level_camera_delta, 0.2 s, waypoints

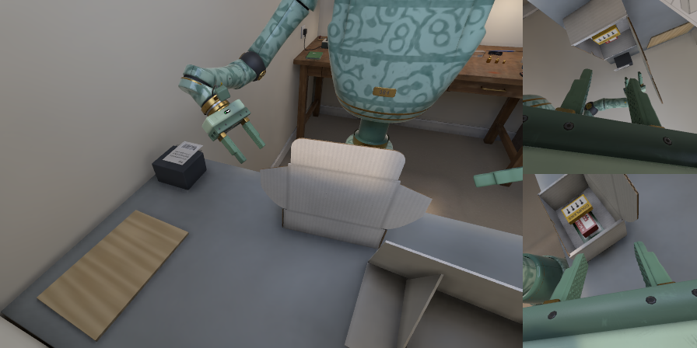R -40 375 545, 60 66 -45, -65 6 -76, 60. L 404 345 380, -77 54 33, -61 -50 -61, 45. Base. Camera 559, -2 64 77, 100 4 0

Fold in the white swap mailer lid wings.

R496493485499491498500 L488491495517494507500 B500500500
